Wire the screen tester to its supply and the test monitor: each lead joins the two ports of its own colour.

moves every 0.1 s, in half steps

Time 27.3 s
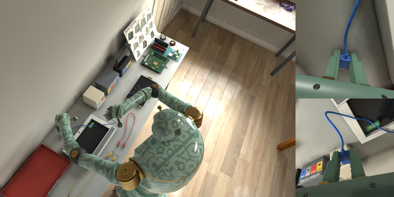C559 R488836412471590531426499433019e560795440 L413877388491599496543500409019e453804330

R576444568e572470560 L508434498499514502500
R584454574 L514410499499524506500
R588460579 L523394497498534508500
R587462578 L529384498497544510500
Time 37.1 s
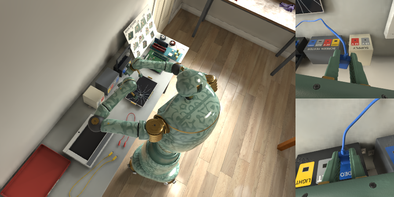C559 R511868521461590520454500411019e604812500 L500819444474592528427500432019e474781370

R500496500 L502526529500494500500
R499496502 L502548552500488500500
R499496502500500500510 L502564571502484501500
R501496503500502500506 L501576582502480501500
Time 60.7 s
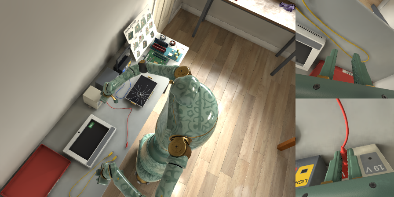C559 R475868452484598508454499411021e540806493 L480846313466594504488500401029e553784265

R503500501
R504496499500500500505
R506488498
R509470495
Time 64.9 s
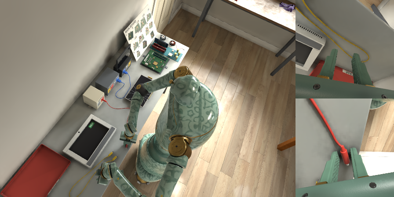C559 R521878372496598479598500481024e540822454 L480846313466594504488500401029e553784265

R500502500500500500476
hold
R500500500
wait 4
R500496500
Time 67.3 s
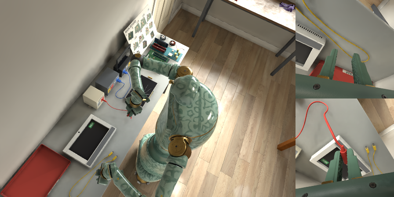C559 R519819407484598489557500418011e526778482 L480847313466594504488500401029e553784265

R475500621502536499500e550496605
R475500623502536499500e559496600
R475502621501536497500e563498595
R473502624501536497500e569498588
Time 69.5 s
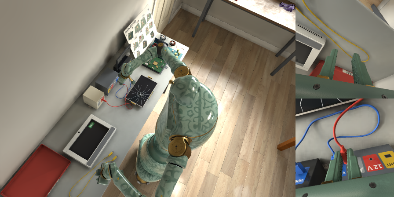C559 R503861490484598508454500411011e571792525 L480847313466594504488500401029e553784265

hold
R499498498
hold
R499500498
hold
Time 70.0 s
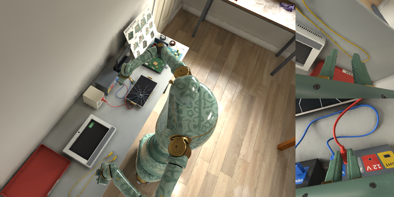C559 R503861489484598508454500411011e570793525 L480847313466594504488500401029e553784265

hold
R496502495
R492506488
R484514478
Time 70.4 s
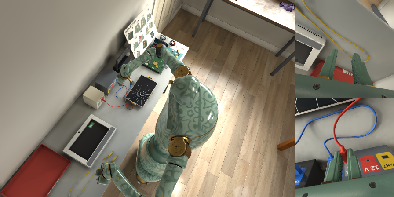C559 R502862488484598508454500411011e569793524 L480846313466594504488500401029e553784265

R479518469
R474520467
R474520467
R476518474
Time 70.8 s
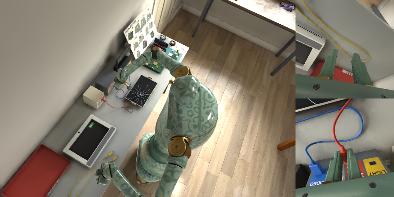C559 R496867481485598508454500411011e562797519 L480847313466594504488500401029e553784265

R480512484
R485504495
R492500501
hold
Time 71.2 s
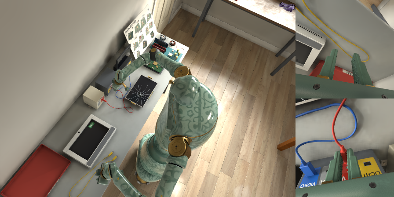C559 R493868480484598508454500411011e559799517 L480846313466594504488500401029e553784265

hold
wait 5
R501500502
R497498503
R491498505
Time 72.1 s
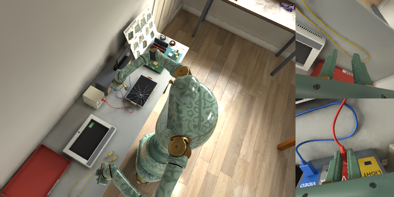C559 R493868480484598508454500411011e559799517 L480846313466594504488500401029e553784265

R486498507
R480498509
R471498514
R466500518
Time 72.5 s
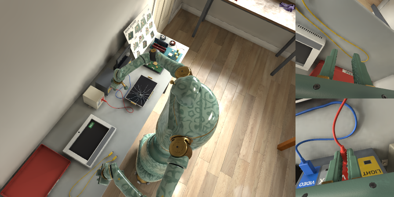C559 R492868480488599506454500411011e558799516 L481846313466594504487500401029e553784265

R465500521
R464500519505502509500
R470498517
hold
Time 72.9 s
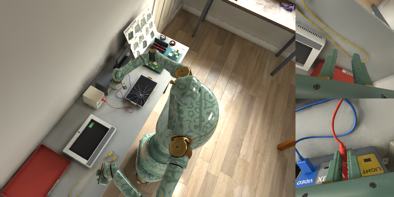C559 R490868482486599508453501412012e557799515 L480846313466594504488500401029e553784265

hold
hold
R502500499
R509498497
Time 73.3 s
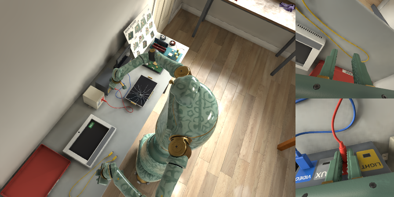C559 R489868482484598509453500412011e557799515 L480847313466594504488500401029e553784265

R513498495
hold
hold
R508498497
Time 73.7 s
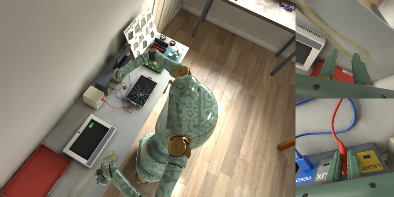C559 R489868482483598509454500411011e558799516 L479847313466594504488500401029e553784265

L503498501
R506498498 L505500507500508500500
R504498499 L508502516499518498500
R503498501 L512506530499532496500
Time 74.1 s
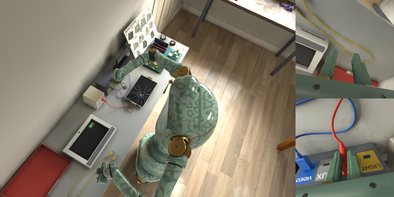C559 R489868482484598509454500411011e558799516 L480847316468594507478500402029e553785265

R501498502499500498510 L516508541497546492503
R503498501500500500505 L518510547497552492500
R504498499 L519510548497554492500
R504496499 L518510547495556491500
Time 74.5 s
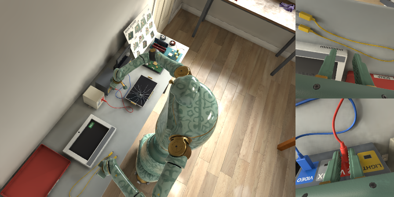C559 R490868482484598509454500411016e558799516 L484849326478596515443500418032e549787267

R504490499500500500505 L518510547495556491500
R507472495 L518512547495556493500
R511456494 L518512547494556496503
R511454494 L518510547492556496500
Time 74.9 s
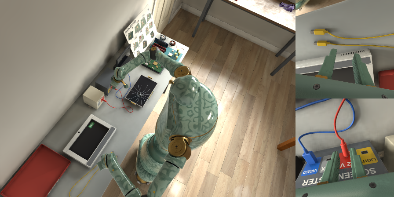C559 R491861481483598509454500411021e559796517 L488852336489598518414500449035e543791272

R509464497 L518510545492554496504
R505480496 L518510545492554496500
L517510543490556497500
R502498499 L517510543491556499500
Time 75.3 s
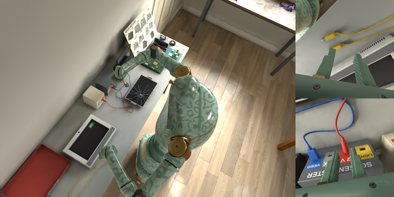C559 R492857480484598509454500411021e559794518 L492854345498599514401500489036e536795278

L515510543492556501500e468508535
L515510543492556501503
L514514540492554501500
L514522533492554501500
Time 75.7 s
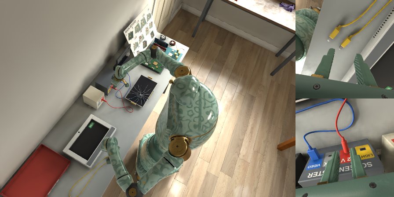C559 R492857481484598509454500411021e559794518 L495857354502600507405500530039e530798286

L509530526491554503500
L507536519493552505500
L505536515495550504500
L505530509495538504500
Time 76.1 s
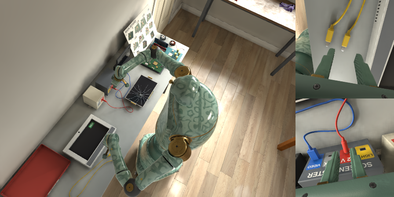C559 R492857480484598509454500411021e559794518 L496865358501600501423500564039e527803292

L504520505497524503500
L501508502499512503500
L501502502
hold
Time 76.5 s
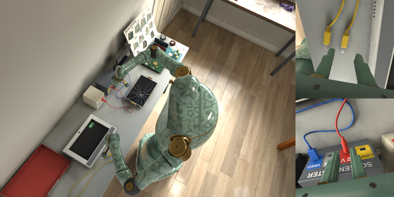C559 R492857481484598509454500411021e559794518 L496867359500600500429500570039e527804293

hold
R500508500 L500498500
R500518500501500502500
R500530500501500504500
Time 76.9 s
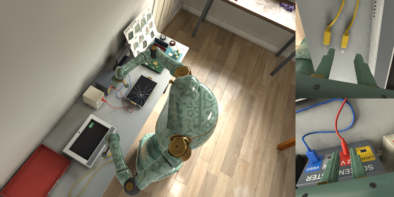C559 R492860481483598509454500411021e559795518 L496867359500600500428500570039e527804293

R500536500503502503500
R499536503
R496534501501500502500
R497524503
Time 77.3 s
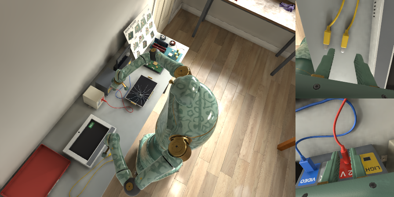C559 R491868481482598510453500412021e559799517 L496867359500600500428500570039e527804293

R499514503
R498506501
hold
hold
hold
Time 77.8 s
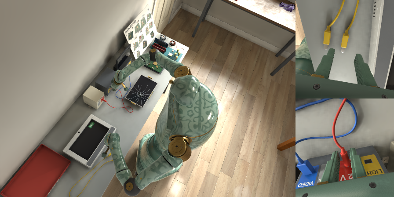C559 R491869481482598510453500412021e559800516 L496867359500600500428500570039e527804293

R502498499500500500488
hold
hold
R500500500
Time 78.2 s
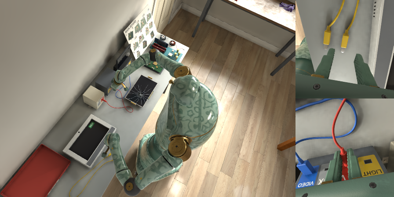C559 R491869481482598510453500412012e559800516 L496867359500600500428500570039e527804293

R500500500500500500494
R499500498500500500494
R499500498500500500494
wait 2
R498500501
R496500501501500502500
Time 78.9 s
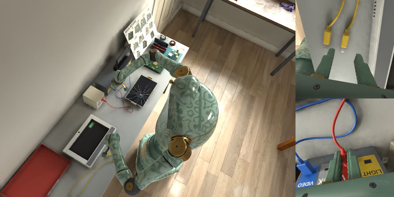C559 R491869481482598510453500412011e559800516 L496867359500600500428500570039e527804293

R491500503
R486500507501500504500
R480500509
R480500509502500506500
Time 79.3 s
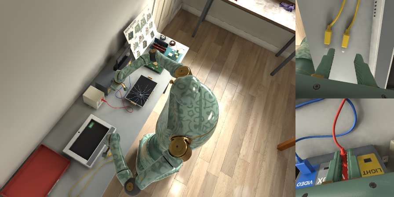C559 R490869481481598511453500412011e558800516 L497867359500600500428500570039e527804293

R479502512
R477502512
hold
hold
R491500505501500502500
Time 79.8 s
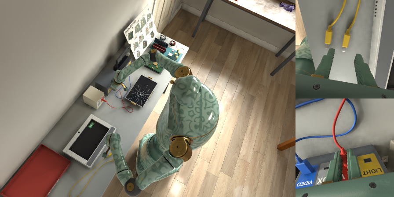C559 R490869481481598511453500412011e558800516 L497867359500600500428500570039e527804293

R504500499500500500500
R505500496499500498500
hold
hold
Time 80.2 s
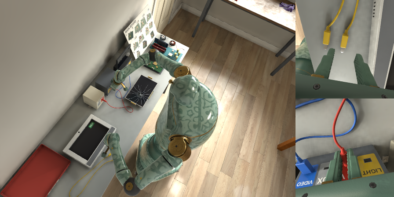C559 R490869481482598511453501412011e558800516 L496867359500600500428500570039e527804293

hold
R501500497
R501500497500498500504
R500500500
R500500500498500501510
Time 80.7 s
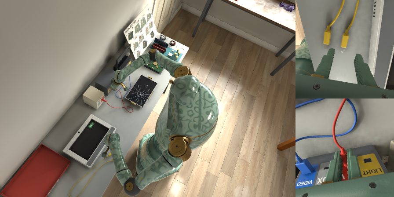C559 R490869481481598511453501412011e558800516 L496867359500600500428500570039e527804293

R500500500498500501507
R502498499500500500510
R504492499
R505484496
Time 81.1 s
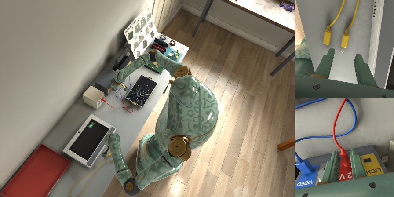C559 R491869481481598510453500412021e559800516 L496867359500600500428500570039e527804293

R509466495
R513452493
R514454493
R511464494
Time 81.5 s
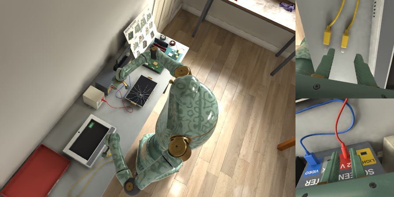C559 R493860480481598510453500412021e560796518 L496867359500600500428500570039e527804293

R506482498
R502494499
hold
hold
L502508499500498500493
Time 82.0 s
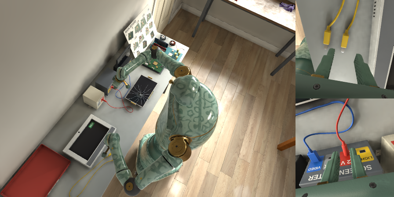C559 R493858479481598510453500412021e560795519 L496867359500600500428500570039e527804293

L502520499500496500485
L501534497500496500500
L503544497500496500500
L502540499
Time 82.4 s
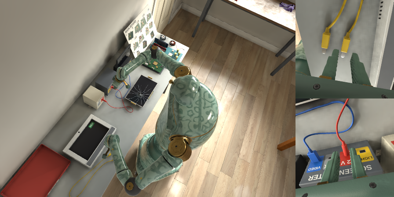C559 R493858479481598510453500412021e560795519 L496874359500600500426500568024e528808294

L502532499500500500492
L500518500
hold
L500500500
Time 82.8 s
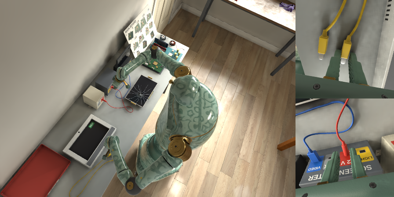C559 R493858479481598510453500412021e560795519 L496878359500600500426500568016e529810295

L502500499501500502484
hold
hold
hold
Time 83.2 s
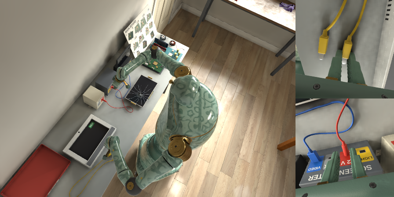C559 R493858479481598510453500412021e560795519 L497878359500600500426499568012e529810295

R500490483497498503500 L500486500
R501480460494494506504 L500470500499496498500
R501464430487490511500 L503450501496488495500
R500454404482488515505 L507438502492476490500
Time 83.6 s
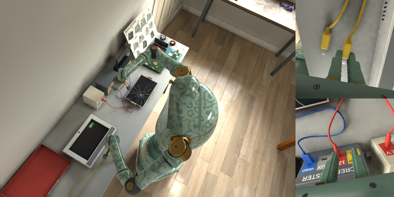C559 R493854471476597504457494410025e559795518 L497873359501600499424501565012e528807295

R501446389481486517500 L508432506490464484500
R501444383479486518503 L512432509488454479500
R501444383479486518500 L512434511488448477500
R502442385477486519503 L513434512490446476500
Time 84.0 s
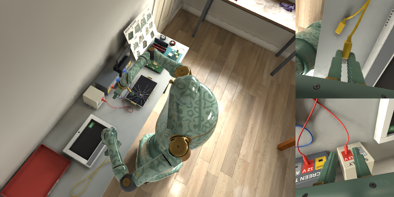C559 R494842447464593487468475408031e553795514 L499858360515599494408517537012e521797298

R502440385477484519500 L513432512493446475500
R502442385479484518503 L514432514497446473500
R503446389478486516500 L514434516499446473500
R503450401479488514500 L511436519501446472500
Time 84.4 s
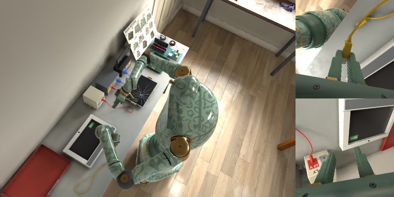C559 R494830422455584468483457411037e545797505 L501844363535594501406535497012e517787299

R503464431484490510500 L504446528503448473500
R501478461492494507500 L497460539506448475500
R500490483 L488476555510446475500
L479488567513446476500
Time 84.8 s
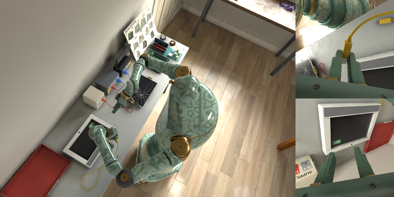C559 R494825412453579461489450414037e541798501 L501835372548585522423553464012e516783300

L476496570514446478500
L474498571517446481500
L472496571519446483500
L469496570520444485500
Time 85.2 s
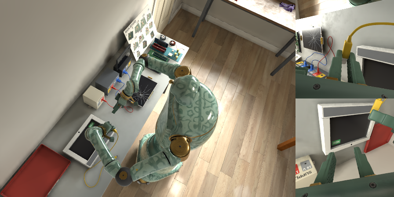C559 R494825412453579461489450414037e541798500 L495834387546573550451568446012e515788303

L468496571523444486500
L469496570524446490500
L469496568525446491500
L469496562523450494500
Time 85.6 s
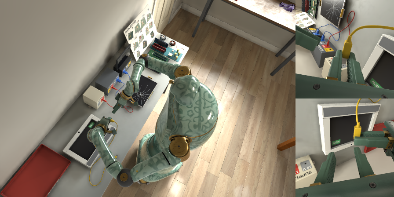C559 R494825412453579461489450414037e541798500 L488833402527559576481581444012e518796303

L474496547518460498500
L483496531513474500500
L493498515507486502500
hold
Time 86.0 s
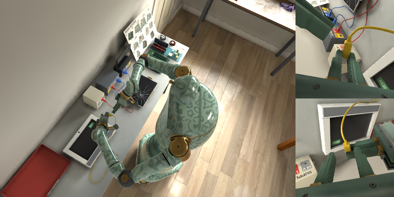C559 R494825412453579461489450414037e541798501 L484832409511550586494586450012e519799303

hold
hold
hold
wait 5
R497504497500500500497
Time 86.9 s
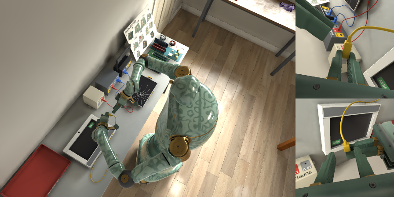C559 R494825412453579461489450414035e541798501 L484833409510550586494586450012e519800302

R491512493
R485522486
R480530484
R482528485
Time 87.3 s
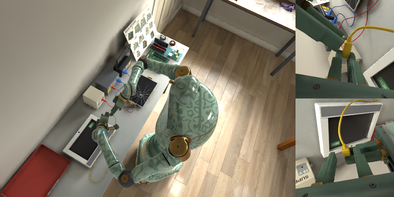C559 R490830409453579461489450414034e540801497 L484833409510550586494586450012e519799302

R487520488
R495510493498500501497
hold
hold
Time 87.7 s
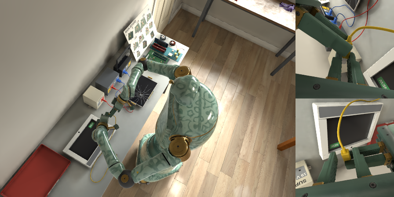C559 R489832407453578460489450414031e540803496 L484832409510550586494586450011e519799302

R500498500501500502489
hold
R502500499
R502500499499500498480
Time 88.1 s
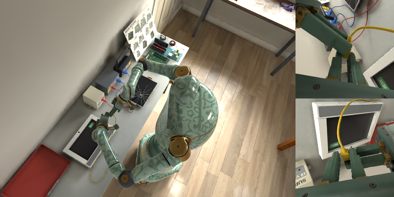C559 R489832407452578460490450414014e540803496 L484833410510550586494586450012e519799302

hold
hold
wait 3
L502498499500500500510
L502498499500500500505
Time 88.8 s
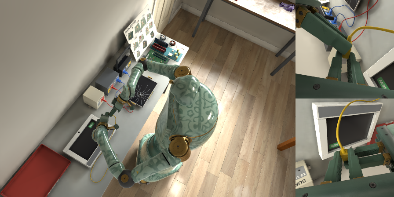C559 R489832407453578460489450414014e540803496 L484833410510550586494586450020e519799303

hold
hold
L499500498500500500508
L499498496
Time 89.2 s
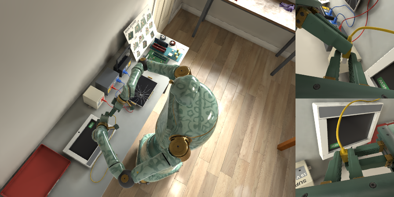C559 R489832407453579460489450414014e540803496 L484832409510550586494586450025e519799302

L499492485
L496480470
R501500502503500501500 L493472450498504501500
R501500504 L495468432496508501500
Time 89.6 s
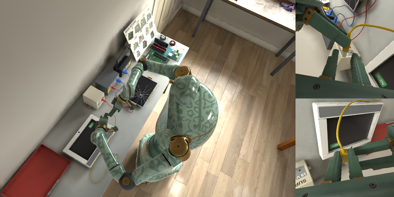C559 R489832408452579460489450414014e540803496 L483829403511551585494586450024e521797298

R504500518510500499500 L506482428491518503503
R511502543524500496500 L520502436482532504500
R516504569538500493500 L530522447477544506500
R519506591549500494500 L536536451474550509500
